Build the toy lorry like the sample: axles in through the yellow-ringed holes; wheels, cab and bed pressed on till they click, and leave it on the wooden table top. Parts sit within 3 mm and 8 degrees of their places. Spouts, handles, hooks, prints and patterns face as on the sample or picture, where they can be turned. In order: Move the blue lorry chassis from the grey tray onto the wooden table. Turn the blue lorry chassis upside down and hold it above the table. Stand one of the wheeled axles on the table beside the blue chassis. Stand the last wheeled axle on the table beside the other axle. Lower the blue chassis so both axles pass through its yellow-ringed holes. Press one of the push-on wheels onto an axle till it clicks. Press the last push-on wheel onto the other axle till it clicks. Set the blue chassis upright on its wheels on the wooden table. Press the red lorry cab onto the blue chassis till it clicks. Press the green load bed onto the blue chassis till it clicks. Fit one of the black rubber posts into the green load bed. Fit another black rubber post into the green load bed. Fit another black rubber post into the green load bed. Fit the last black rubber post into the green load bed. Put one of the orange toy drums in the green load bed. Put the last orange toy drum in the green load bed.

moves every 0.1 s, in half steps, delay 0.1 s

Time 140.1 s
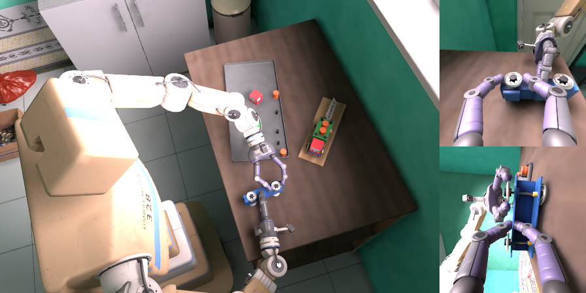C564 R514801350488500599502600500000t500494645i500507646e491755256 L526797358540537416410501457031t500525646i500477647e447738412

L494500500i500509497
Rt500522487i500469480 L494502500t500498499i500503499
Lt500502500i500498500
Lt500504500i500496500
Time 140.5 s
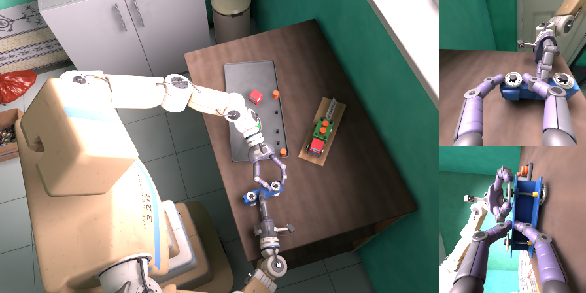C564 R514801349488500599502600500000t500494645i500507646e491755256 L526798358540537416410501457031t500525646i500477647e447739412

L496494499
L496488499
L496480501t500495500i500505500
L496478501t500495500i500505500
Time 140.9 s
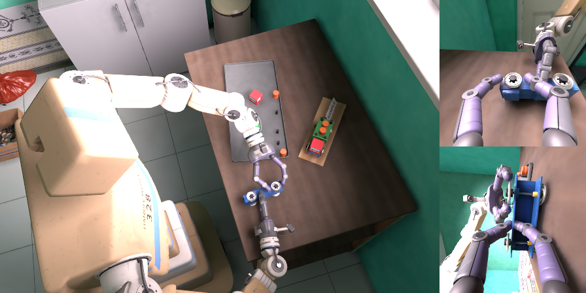C564 R514801349488500599502600500000t500494645i500507646e491755256 L526797358540537416410501457037t500528646i500474647e447739412

L496478499t500495500i500505500
L495484497507502504500t500495500i500505500
L496492499513500509500t500495500i500505500
L497496497517500509500t500495500i500505500
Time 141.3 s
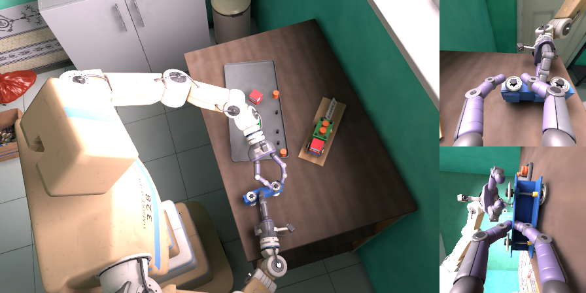C564 R514801350488500599502600500000t500494645i500507646e491755256 L526794358539541417409500458024t500521646i500480647e446737416

L498496499517500507500t500495500i500505500
L498494499517500507500t500495500i500505500
L496494499517500507500t500495500i500505500
L496496499512500505500t500495500i500505500
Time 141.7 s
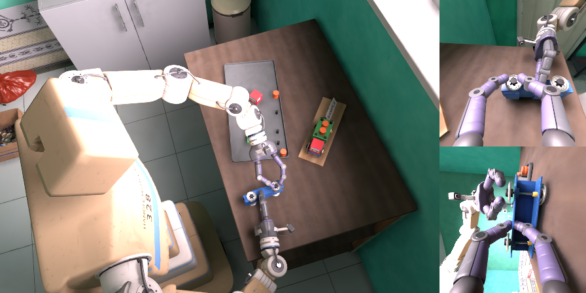C564 R514801350488500599502600500000t500494645i500507646e491755256 L526794358537552423410500457012t500515646i500486647e448734417

Lt500495500i500505500
Lt500495500i500505500
Lt500495500i500506500
Lt500495500i500505500
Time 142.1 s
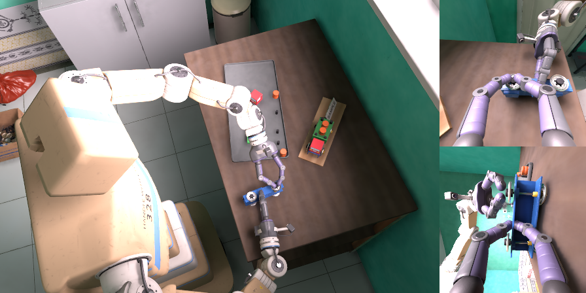C564 R514801350488500599502600500000t500494645i500507646e491755256 L526794358536556425410500457001t500509646i500492647e448733417

Lt500497499i500506498
L496498499t500486493i500521489
L496502499t500491496i500514493
L496508501t500496499i500506498
L496514501t500488495i500518491
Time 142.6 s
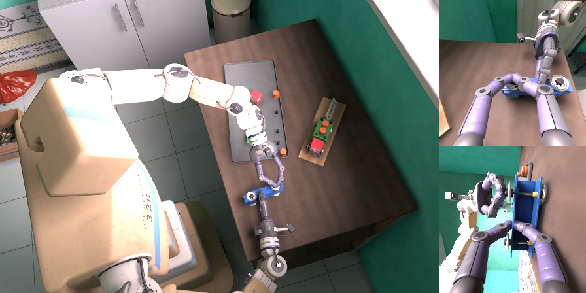C564 R514801350488500599502600500000t500494645i500507646e491755256 L526795358536555425410500457000t500506646i500495647e448733417

L494520502t500479488i500530481
L494526502t500472482i500539470
L493534504t500470479i500542466
L491538505
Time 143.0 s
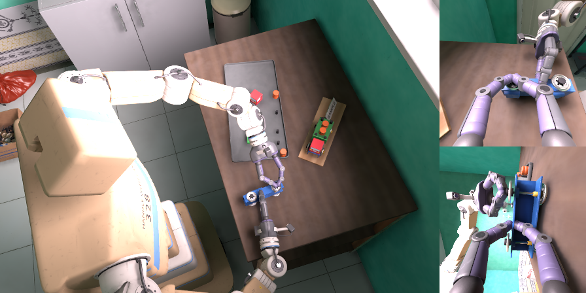C564 R514801349488501599503600500000t500494645i500507646e491755256 L526795358536554424409501458000t500505645i500495646e449733415

L490538503
L490536503
L490526503
L490514503
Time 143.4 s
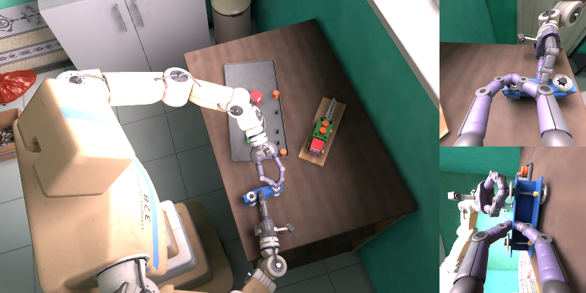C564 R514801350489501599503600500000t500494645i500507646e491755257 L527795358537553423409502458000t500505645i500496646e450733414

L492502502
L492490500
L494488500
hold
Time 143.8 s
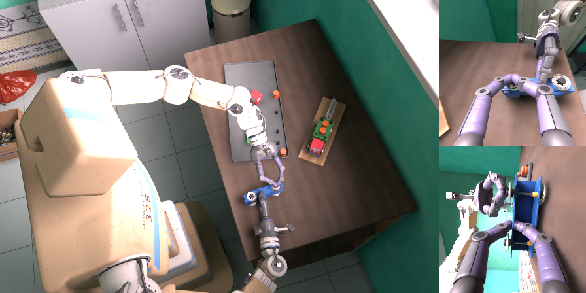C564 R514801350488500599502600500000t500494645i500507646e491755256 L526795358536555425410500457000t500505645i500496646e449733416

Lt500474483i500539471
Lt500471481i500542467
hold
hold
L491482511t500474483i500539470
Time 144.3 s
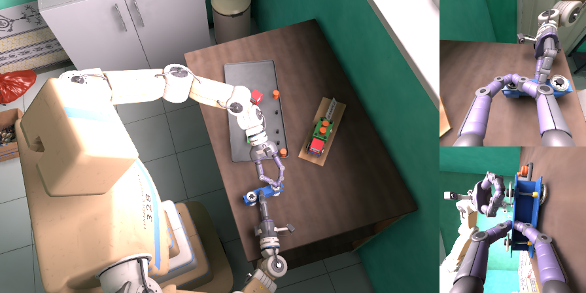C564 R514801349488500599502600500000t500494645i500507646e491755256 L526794358536556425410500457000t500505645i500495646e448733417

L484464522498500501500t500491493i500519486e487484540
L470446532490496503500t500519500i500486499
R496494501 L458442534481490508500t500527501i500468501
R496482499 L454460520471484509500t500528502i500467503
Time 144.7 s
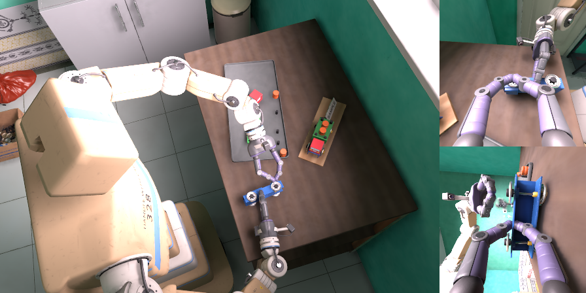C564 R514801349488500599502600500000t500494645i500507646e491755256 L524788362536554424410499456000t500508644i500495644e445731425

R496468495503500497500 L456486501464480511500t500519501
R498460486508500491500 L459500488458480513500i500490500
R495458478512498484500 L456504486456478513500
R494462475515498481500 L456502486458478513500
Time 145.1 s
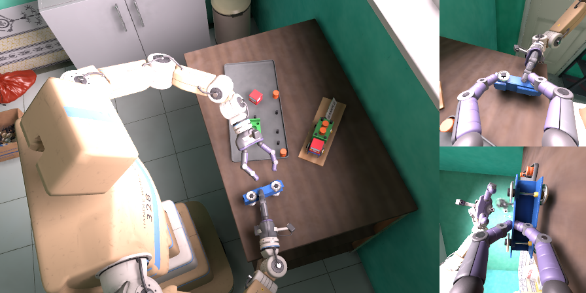C564 R513797348488499599505600502000t500494645i500507646e494752252 L515783363543539419417481447055t500536646i500464647e432740433

R492466473517496480500 L456502486458478513500
R492470473517496480500 L458502486458478513500t500499501i500501500
R494472473517498480500 L458502486458476513500
R494472473517498480500e487514504 L458502486458476513500t500499500
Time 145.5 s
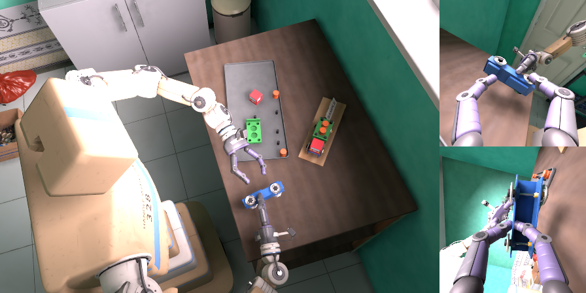C564 R513790343486490599518598512000t500494645i500507646e494751249 L507784361553520417429457444057t500537646i500463647e417752433

R492472473515498481500 L458502486458478513500
R492472475515498481500 L463504482458478513500
R493474477516498483500 L471502480460476512500
R494478481512498486500 L488502474460476512500
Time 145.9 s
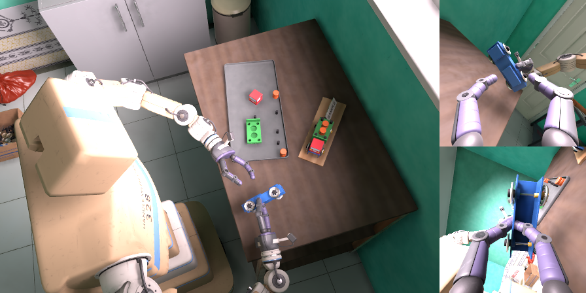C564 R512785338483482597531592522000t500494645i500507646e492753248 L500784358565502424443435450055t500536646i500464647e402762427

R496482487510498491500 L506502471460478512500
L525502465459478510500
R498494499 L535502464466480511500e505530406
R496494501502500499500 L532502469473484508500e508522418
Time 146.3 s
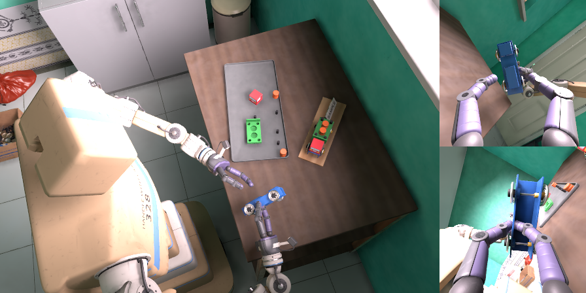C564 R511782334480477595537588529000t500494645i500507646e490755248 L501785353576489436457418463055t500536646i500464647e396770414

L523500480483490505500e509512441
R496496501 L510498491490494503500e506504473
Le503500491
L498498501
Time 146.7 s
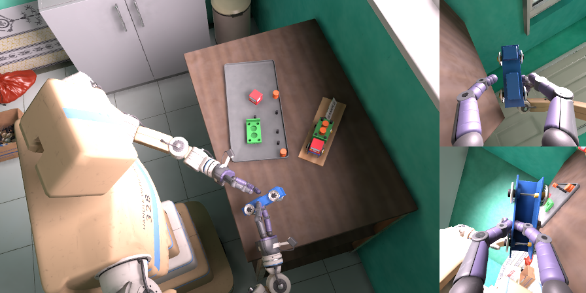C564 R511782334480477595537588529000t500494645i500507646e490755248 L506785348582484445463411472055t500536646i500464647e397773401

hold
hold
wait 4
R496494501 L499498502
hold
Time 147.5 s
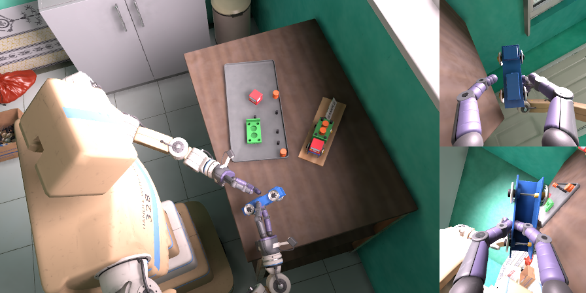C564 R511782335480477595537588529000t500494645i500507646e490755248 L506785348582484445464411472055t500536646i500464647e397773401

hold
R496496501
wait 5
L512496490497502503500e517500486
L526494482495504504500e531500472
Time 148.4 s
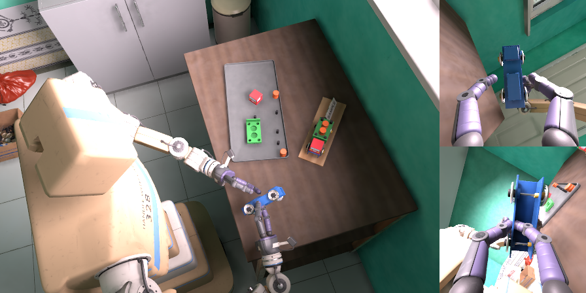C564 R511782335480477595537588529000t500494645i500507646e490755248 L506785348582484445464411472055t500536646i500464647e397773401

L532492475495504504500e538498465
R498496501 L527494479497502503500t500495500i500505500e533496471
L524492482
L520492483t500495500i500505500
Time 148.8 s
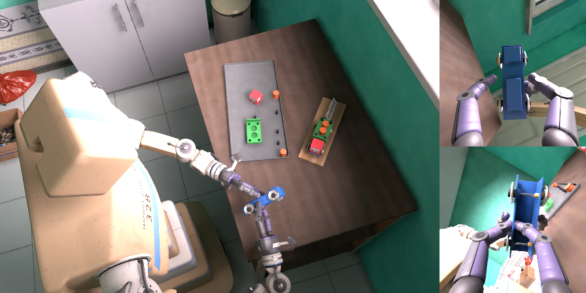C564 R511782335480477595537588529000t500494645i500507646e490755248 L513785344581484444465409476051t500534646i500466647e405772394

L512494490t500495500i500506500
Lt500495500i500506500
Lt500495500i500506500
Lt500495500i500506500
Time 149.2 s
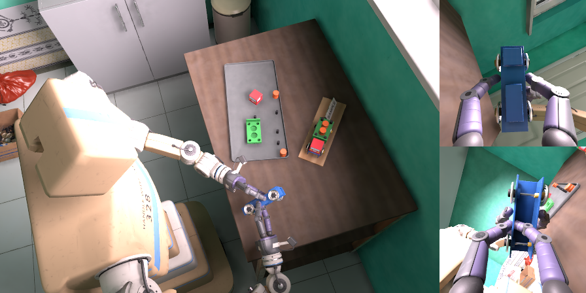C564 R511782335480477595537588529000t500494645i500507646e490755248 L516784342581484444466409476040t500529646i500471647e407772393

Lt500496499i500508498
Lt500485495i500522492
Lt500476491i500535484
Lt500473489i500539481
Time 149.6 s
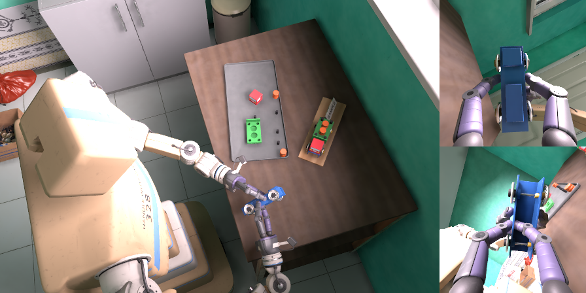C564 R511782335480477595537588529000t500494645i500507646e490755248 L515784342581484444466409476036t500527646i500474647e407772393

Lt500472489i500539481
Lt500473489
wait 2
Rt500512494i500483491
Rt500501500i500499500
Rt500498500i500502500
Rt500496500i500503500
Rt500492500i500506500
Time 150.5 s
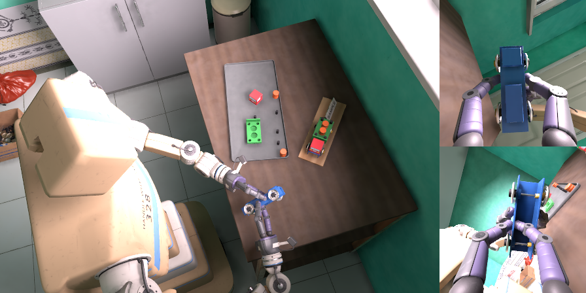C564 R511782335480477595537588529000t500493646i500509647e490755248 L516784342581484444466409476034t500526645i500475646e407772393

Rt500492500i500506500
Rt500495500
Ri500502500
hold
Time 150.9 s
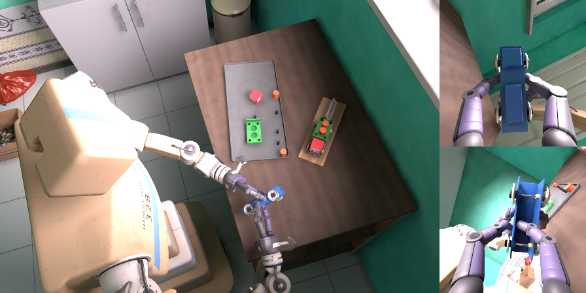C564 R511782335480476595537588530013t500485646i500514646e490755248 L515784342581484444466409476034t500525645i500475646e406772393

hold
R498500492
R502502479
R504506465
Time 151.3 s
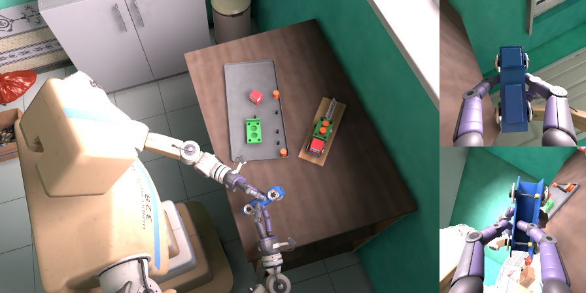C564 R511782333480477595537588530014t500485646i500515646e489755247 L515784342581484444466409476034t500525645i500475646e407772393

R506506458
R509510447499500502500
R513512433498502507500
R511512440496508516500
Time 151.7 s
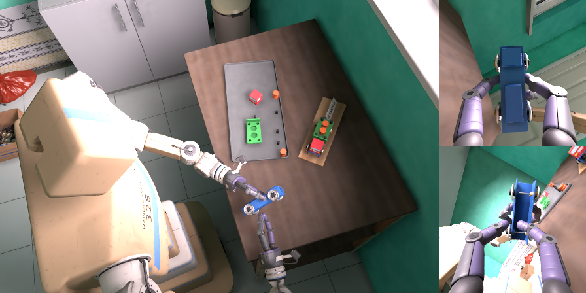C564 R514785322481477595536589528014t500485646i500515646e485757243 L515784342581484444466409476034t500525645i500475646e407772393

R506504471494514529500
R499498498493518540500 L499496502502500501500
R500496508491520545500 L500498506507502502500
R500496508491520545500 L502500512515504502500
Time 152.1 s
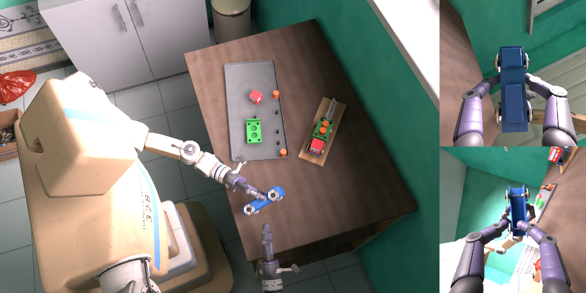C564 R516786318495478597518596522014t500485646i500515646e485756237 L516784342581486444466409475034t500525645i500475646e406772393

R500496506491520545500 L505502515522506504500
R498496507491520545500 L507502517529508506500
R499496509490518543500 L508502519534508508500
R500496508491518545500 L508502520536510510500
